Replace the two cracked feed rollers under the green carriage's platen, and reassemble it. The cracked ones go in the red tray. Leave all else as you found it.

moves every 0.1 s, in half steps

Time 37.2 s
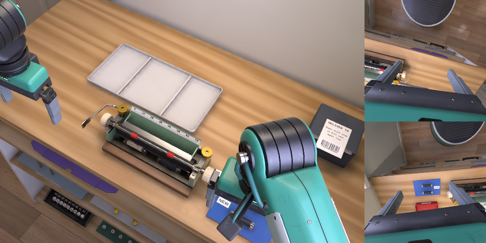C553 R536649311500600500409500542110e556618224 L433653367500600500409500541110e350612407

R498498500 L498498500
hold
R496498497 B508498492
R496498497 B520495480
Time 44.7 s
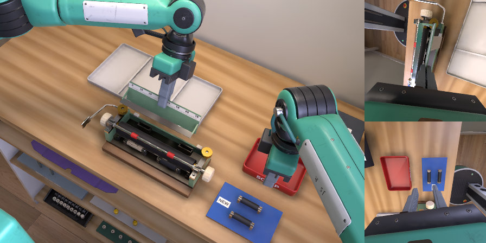C553 R555665341500600500465500406034e567602249 L498666387483593469546535582001e414622410

L480520604544500476500
L480524604544500476500
L480524604541500477500
L480524604541500477500
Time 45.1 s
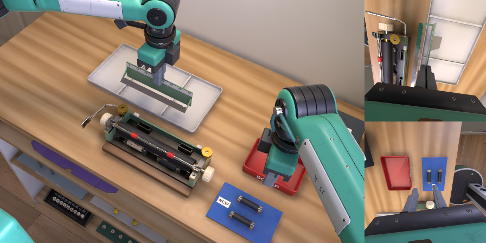C553 R555665341500600500465500406034e567602249 L494672409500600500549500587001e401619416

L483526601541500477500e443498521
L485530581535500480500e458500515
L488538557526500485500
L492546531513500492500
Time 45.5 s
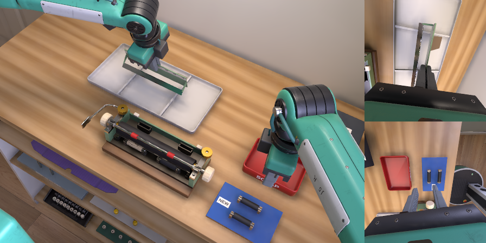C553 R555665341500600500465500406034e567603249 L492679427514596525547472584001e391620420

L494550515
L496548503
L498540500
L498522498
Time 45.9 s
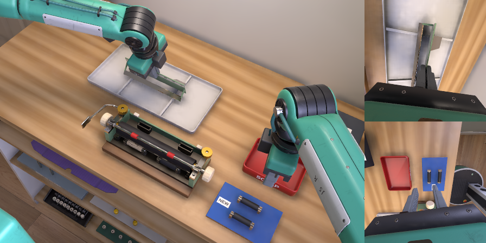C553 R555665341500600500465500406034e567603249 L491688429515595526547470583001e391625420

L496506499502500500500
L496502499
hold
L496502499498500502522
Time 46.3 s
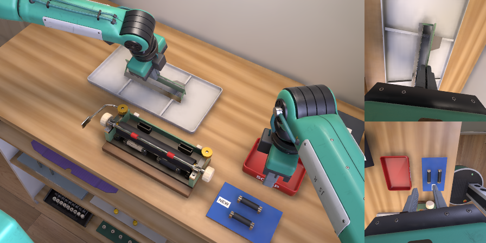C553 R555665341500600500465500406034e567603249 L491690429516595527546469583001e390626420

hold
hold
hold
L496494497
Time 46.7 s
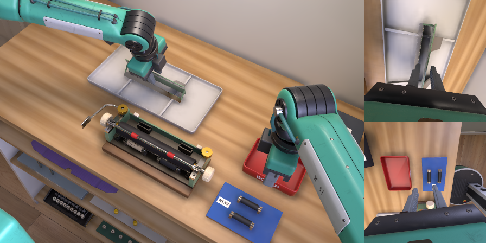C553 R555665341500600500465500406034e567603249 L491690429515595526547470583023e391626420

L495474493
L490452485
L488432466e498462500
L489428446500500500495e500458498
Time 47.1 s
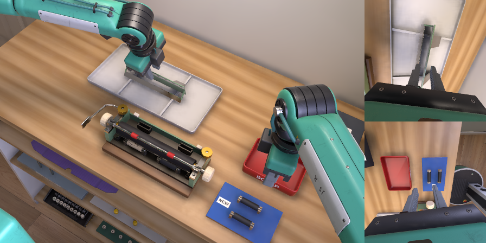C553 R555665341500600500465500406034e567602249 L490684427515595526547470583023e389621421

L492448424502500500500e509466495
L496474407
R498498500 L501486399502500498500
L503490400
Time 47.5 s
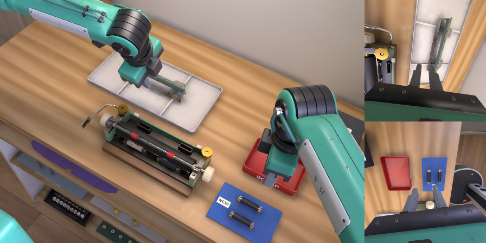C553 R555665341500600500465500406034e567602249 L490674407516595528546468583018e392616419

L501492399
L501492399
L501492399500500500500e547486480
L504492398502500498500
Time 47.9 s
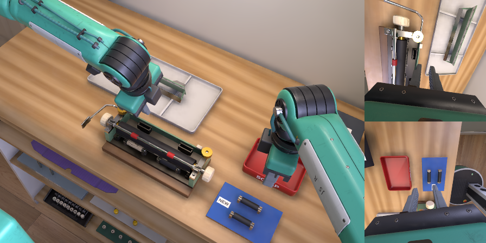C553 R555665341500600500465500406034e567602249 L491673386516595529546467582018e401614416

L503492400
L501496403
L501508432
L503518460500500500500
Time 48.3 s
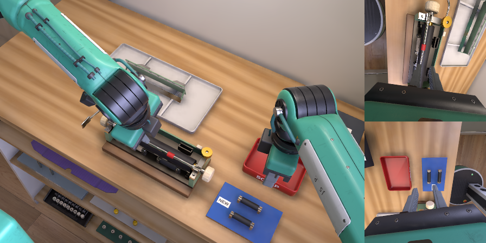C553 R555665341500600500465500406034e567602249 L492672368517594530546466582018e412613410

L502514484
hold
hold
hold
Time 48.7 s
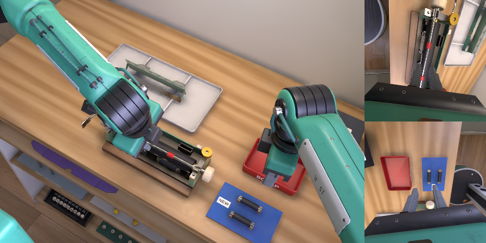C553 R555665341500600500465500406034e567602249 L492675365517594530546466582018e414614410

L499516504
L503532508
L505540511
L505534511
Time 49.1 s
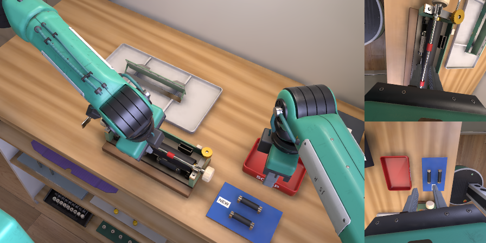C553 R555665341500600500465500406034e567602249 L493682367516594530546466582018e414618410

L501520506
hold
hold
L496498499500500500482
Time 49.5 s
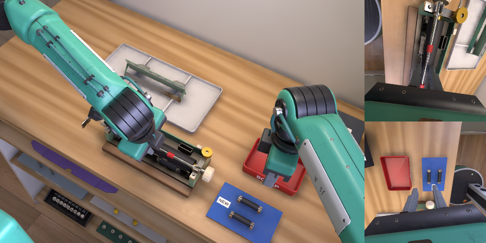C553 R555665341500600500465500406034e567602249 L494683367517594530546466582017e414619410

hold
hold
hold
L498494498
L498472500
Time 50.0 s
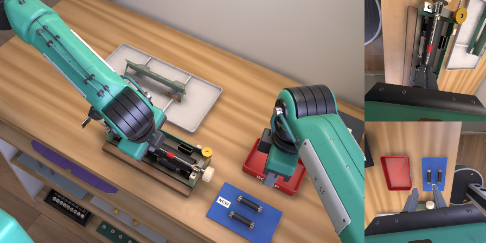C553 R555665341500600500465500406034e567602249 L494683368516594530546466582005e414619410

L497450506
L492448531496500501500e472470512
L486462561489500505500
L482480586485500508500
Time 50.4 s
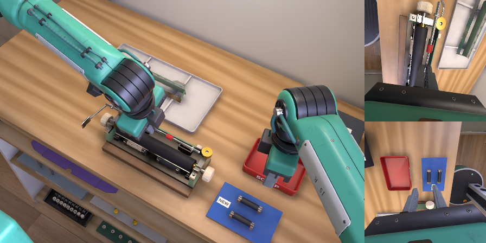C553 R555665341500600500465500406034e567602249 L492674376514596525547472584005e408614412

L479494598483500510500
L478502602483500510500
L480502602483500510500
L480504602483500510500
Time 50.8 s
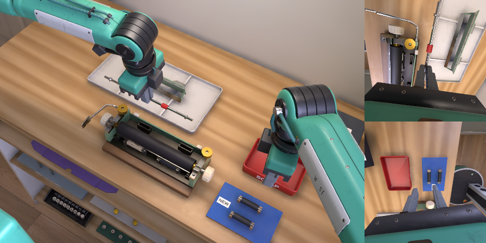C553 R555665341500600500465500406034e567602249 L488674398507599511549487586005e396618418

L481506600483500510500
L482520588485500508500e485516506
L484534571489500507500
L488548545493500505500
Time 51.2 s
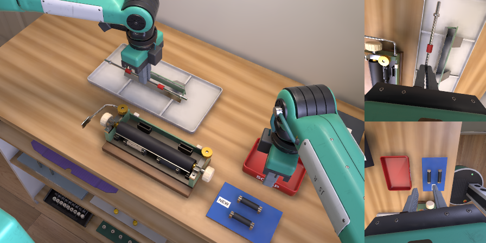C553 R555665341500600500465500406034e567603249 L486678414501600501549498587005e392622420

L493560521
L497566506
L498564500
L498560500
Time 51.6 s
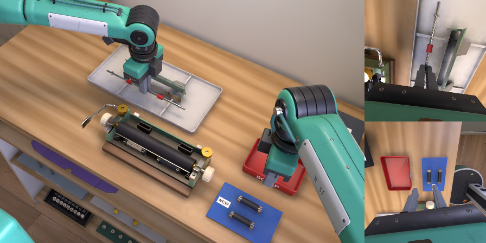C553 R555665341500600500465500406034e567603249 L485694417500600500549500587005e392630420

L496550499
L496528499
L498508500
hold
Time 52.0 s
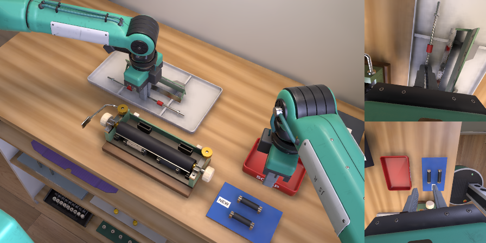C553 R555665341500600500465500406034e567602249 L485699417500600500549500587005e392634420

hold
L498500500500500498513
hold
hold
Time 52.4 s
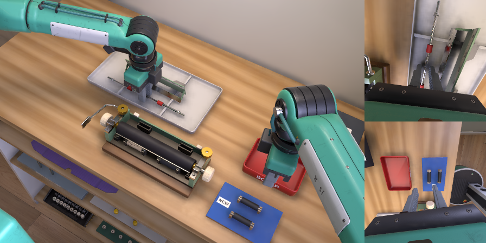C553 R555665341500600500465500406034e567603249 L485699417500600500549500587018e392634420

hold
L498492498
L498470498e502480500
L496442497e506468501
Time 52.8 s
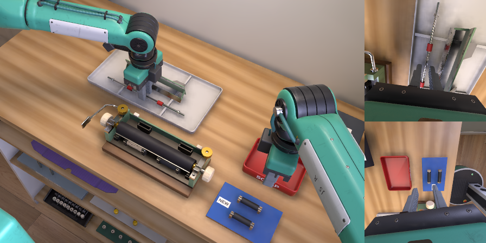C553 R555665341500600500465500406034e567602249 L485695417501600500549500587018e392632420

L496414497e500454502
L495402493500504500500
L490418485500522500500
L487442476500544500516
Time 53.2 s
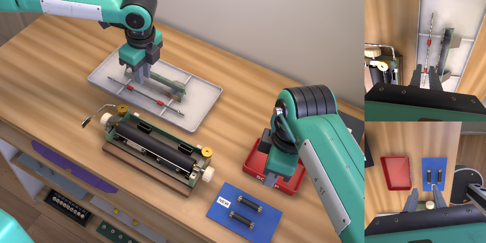C553 R555665341500600500465500406034e567602249 L484678415501600500558499581018e391623420

L485468474500564500500
L487480478500578500500
L487488478500584500500e500492500
L487492476500584500500
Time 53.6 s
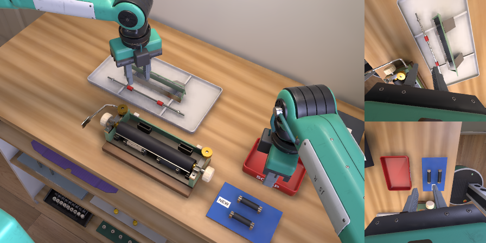C553 R555665341500600500465500406034e567602249 L482674410500600500593500537034e389621421

L486492472500584500500
R494498501 L486494470500584500500
R478502511500504500500 L484496470500584500500e496502501
R460508525500510500500 L484496470500584500500e496502501
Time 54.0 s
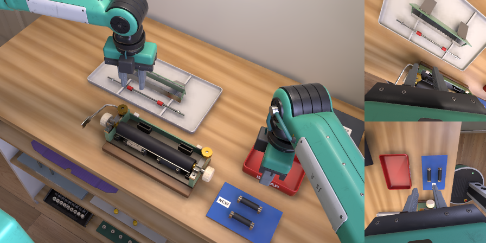C553 R553666343500600500463500407034e567602250 L479673404500600500597500476034e387621421

R442512541500514498500 L484496472500584500500e494498501
R429514551500516498500 L484498472500586500500
R422514554500518500500e493474584 L484496470500586500500
R422516554500518500500e488470589 L484494468500584500500
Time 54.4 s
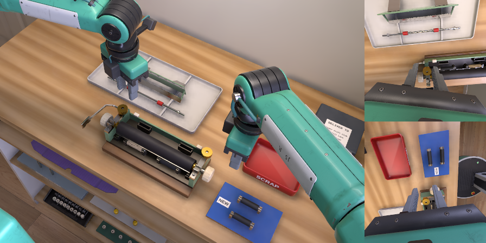C553 R538669354500600500452500412034e566597264 L476673398500600500565500424034e386621421

R423518550500518500500 L486498470500584500500
R427520547500518500500 L485504474498580500500
R449526536500512500500 L489514478498562500500
R471530520500506500500 L490522483500540500500
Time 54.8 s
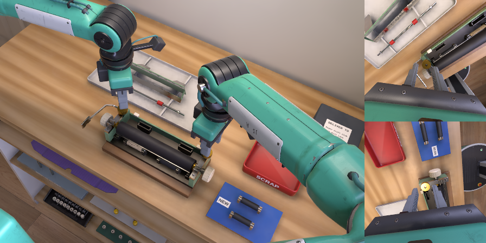C553 R526675363501600499443500418034e563594281 L474675393500600500519500402034e386623422

R487520506 L493516489500518500500
hold
L498498500
hold
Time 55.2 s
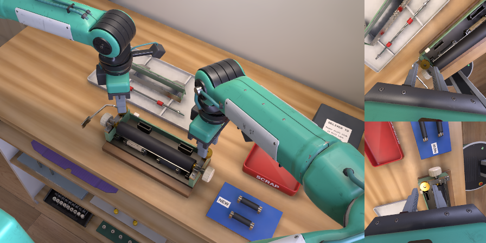C553 R525676363501600500442500418034e563595283 L473676392500600500515500401034e385624422

hold
hold
R500498500
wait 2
R498498498
hold
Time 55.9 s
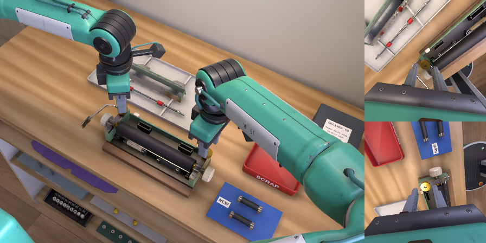C553 R525676363501600500442500418034e563595283 L474677392500600500515500401034e385624422

hold
R498510498500514500500 L498512498500520500500
R498522498500528500500 L498524500500538500500
R498526498500532500500 L498528500500544500500e500510502
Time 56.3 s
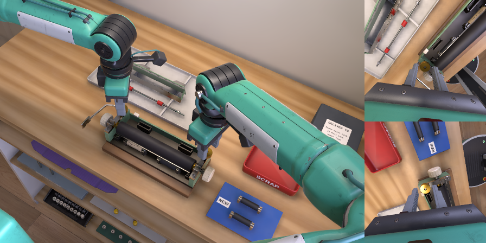C553 R526680363500600500432500426034e563596283 L474680392500600500497500400034e386626422

R498522498500530500466 L498522500500540498466
R498512498500518500500 L498512498500524498500
hold
hold
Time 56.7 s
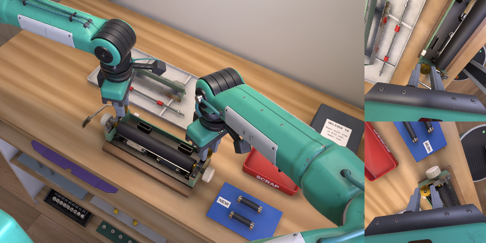C553 R526682363500600500425500434023e563596284 L474682392500600500482500402023e385626422

R498500500500494500500 L498502500500492500500
R498500500500454500500e502506502 L498502500500454500500
R498500498502412500500 L498502500500412500500
R498500498502388500500e504512499 L498502500500388502500
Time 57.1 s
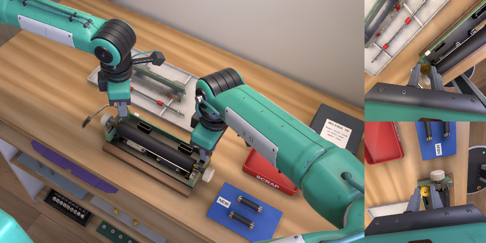C553 R526682363500600500457500410023e564598283 L474682392500600500523500403023e385627422

R498500498500384500500 L496502497500384502500
R498500498500382500500e501510504 L496502497500382500500e500502500
R498500498500384500500 L496502497500384500500
R498500498500384500500 L498502498500384500500
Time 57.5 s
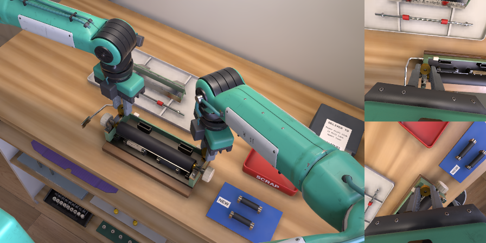C553 R526682363500600500539500408023e564599283 L474682392500600500588500452023e385627422

R499500496500384500500e504514501 L498502498500384500500e500504500
R499500496500384500500 L498502498500382500500
R499500496500384502500 L498502498500382500500
R499500496500382502500e504514499 L498502498500382500500e500504500
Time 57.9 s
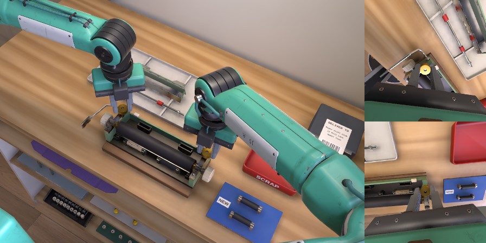C553 R525682363500600500594500467023e565602283 L474682392500600500594500533023e385627422

R499500496500384502500 L498502498498384500500
R501500494500384502500e502508498 L498502498498384500500
R501500494500384502500 L498502498500384500500
R501500494500384500500 L498502498500384502500e502498500
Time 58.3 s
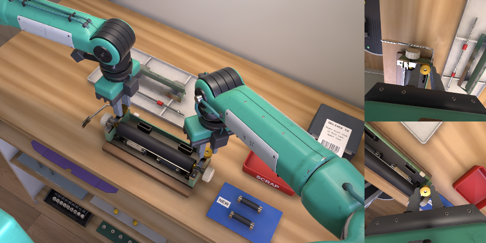C553 R525682363500600500592500538023e566604282 L473682392501600500548500587023e385628422

R503500494500382500500e502510500 L498502498500382502500
R503500494500384500500 L498502498500382502500
R503500496500384500500 L498502498500382500500
R503500496500384500500e502508502 L498502500500384500500
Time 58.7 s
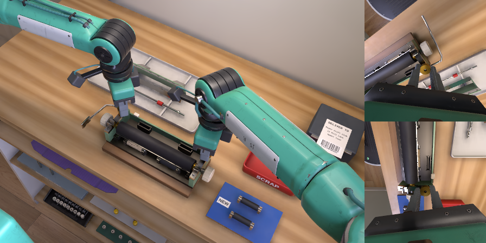C553 R525682363499600500523500597023e566606282 L473682392500600500457500590023e385627422

R503500496500384500500 L498502500500384500500
R503500496500384498500 L498502500498384500500
R504500497500382498500e499504504 L498502500498384500500
R504500497500384500500 L498502500500384500500
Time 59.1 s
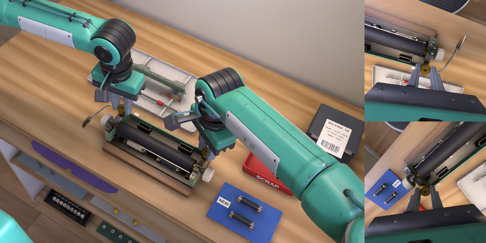C553 R525682363500600500443500582023e567607282 L474682392501600500404501529023e385628422

R504500499500386500500 L498502500500386500500e500502500
R502500498502384500500 L498502500500384502500
R502500498502384500500 L498502500500384502500
R502500498502384500500e500506500 L498502500500384500500e500504498
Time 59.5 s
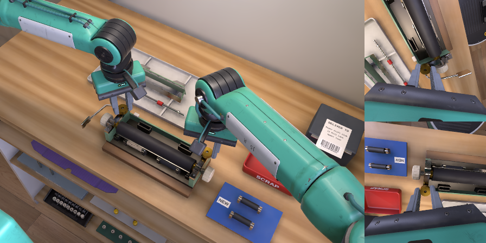C553 R525682363500600500401500513023e567609281 L474682392500600500414500448023e386629422

R502500498500390500500 L498502500500392500500
R502500500500430500500 L498502500500430500500
R500500500500472500500
L498502500500494500500
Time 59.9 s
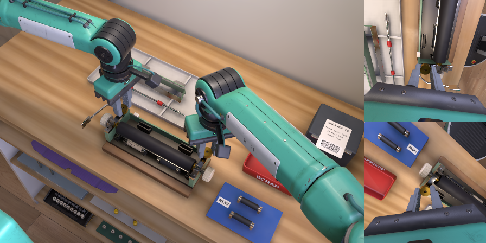C553 R525682363500600500404500473023e567610281 L474682392500600500442500418023e385629422

hold
hold
R500500500500498500510 L498502500500500500510
R500500500500498500508 L498502500500500500508
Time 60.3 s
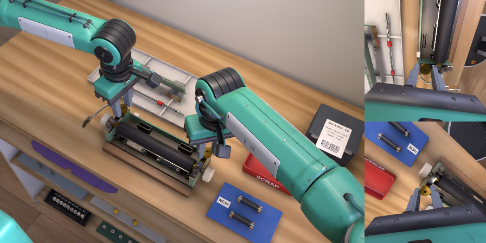C553 R526682363500600500404500472033e567610281 L474682392500600500442500418033e385629422

hold
hold
R498496498500508500500 L496496497500508500500
R498496498500546498500 L496496497500546500500
